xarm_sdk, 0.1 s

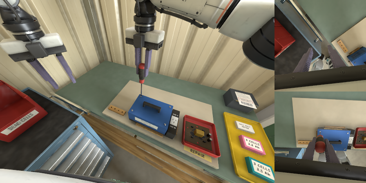R 509 38 262, 0 0 -100, -40 -92 0, 29. L 400 350 256, 0 0 -100, 68 -74 0, 53. Base. Head 8 45. Camera 150 11 497, 70 10 -71, 14 -99 0
right.set_servo_cartesian([509.3, 37.8, 261.8, -179.9, 0.1, -23.8])
right.set_gripper_position(190)
left.set_servo_cartesian([400.0, 349.6, 256.3, 179.9, -0.1, 42.5])
left.set_gripper_position(355)
base.move(0.0, 0.0, 0.0)
head.move(7.9, 45.1)

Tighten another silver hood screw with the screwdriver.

right.set_servo_cartesian([509.3, 37.8, 254.7, -179.9, 0.1, -35.3])
right.set_gripper_position(0)
left.set_servo_cartesian([399.8, 349.3, 256.2, 179.9, -0.1, 42.5])
